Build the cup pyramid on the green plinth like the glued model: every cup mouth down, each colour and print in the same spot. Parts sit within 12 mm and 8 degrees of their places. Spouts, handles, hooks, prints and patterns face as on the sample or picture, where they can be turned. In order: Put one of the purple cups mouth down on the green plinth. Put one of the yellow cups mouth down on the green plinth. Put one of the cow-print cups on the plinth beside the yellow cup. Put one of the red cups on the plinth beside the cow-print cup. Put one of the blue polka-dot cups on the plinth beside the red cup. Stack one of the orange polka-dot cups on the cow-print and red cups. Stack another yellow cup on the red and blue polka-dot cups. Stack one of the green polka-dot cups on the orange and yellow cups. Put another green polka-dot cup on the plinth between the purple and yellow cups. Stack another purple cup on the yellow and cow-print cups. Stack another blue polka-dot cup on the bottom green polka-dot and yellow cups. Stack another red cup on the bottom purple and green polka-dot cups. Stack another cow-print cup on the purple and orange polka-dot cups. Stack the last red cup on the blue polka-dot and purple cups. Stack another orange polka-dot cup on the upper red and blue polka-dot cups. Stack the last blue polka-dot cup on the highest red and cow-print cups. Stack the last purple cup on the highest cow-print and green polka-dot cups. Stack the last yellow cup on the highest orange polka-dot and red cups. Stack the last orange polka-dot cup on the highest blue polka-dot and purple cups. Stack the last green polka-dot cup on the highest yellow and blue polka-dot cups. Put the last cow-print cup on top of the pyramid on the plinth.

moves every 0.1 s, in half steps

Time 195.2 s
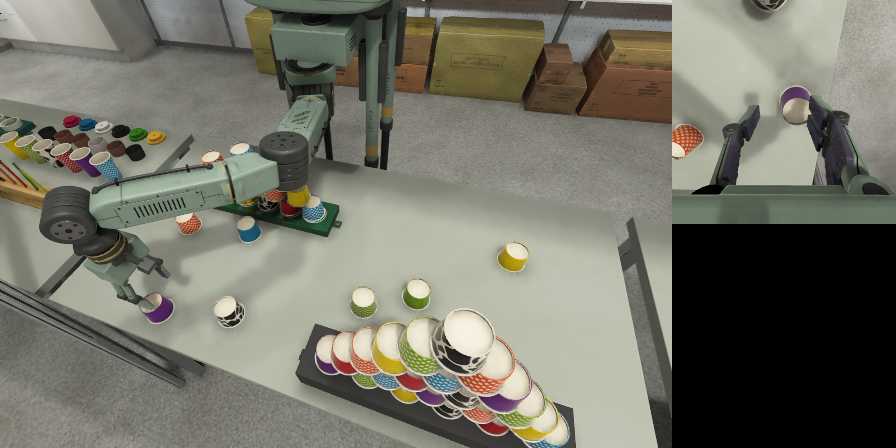C552 R390651330500600501466501406062e466605373

R481528475
R490514491
hold
hold
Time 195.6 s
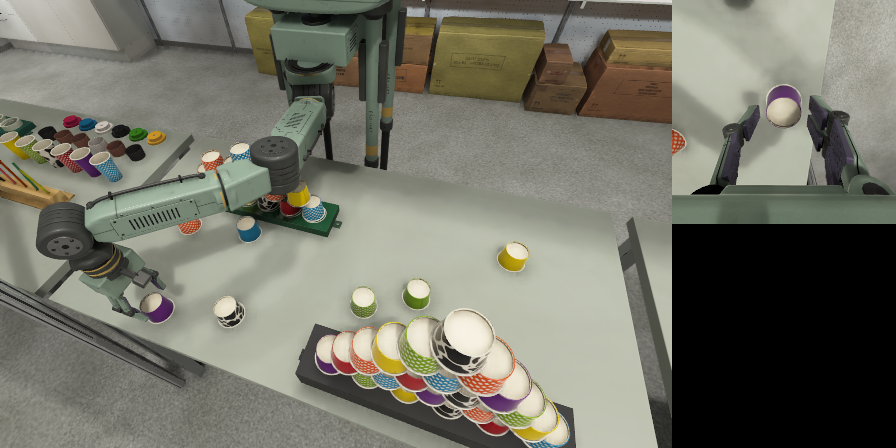C552 R386656326500600500466500406062e462608373

hold
R500510500
R500520500
R500530500
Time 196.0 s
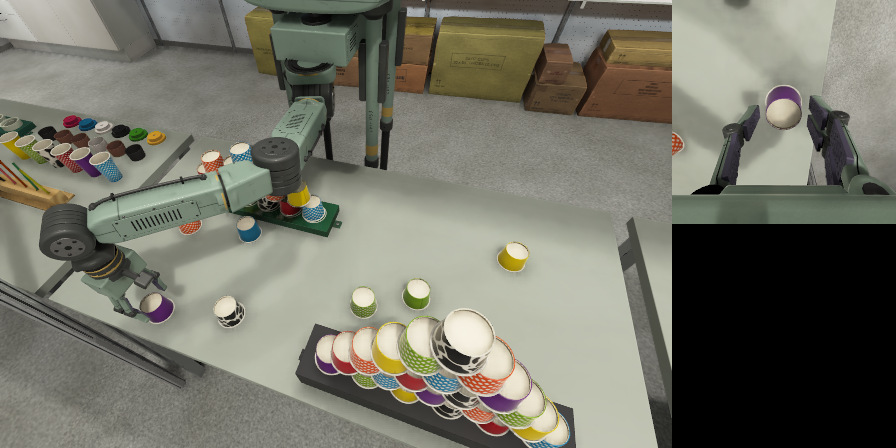C552 R386657326500600500466500406062e463609373

R500532500
R500528500
R500520500
R498514501
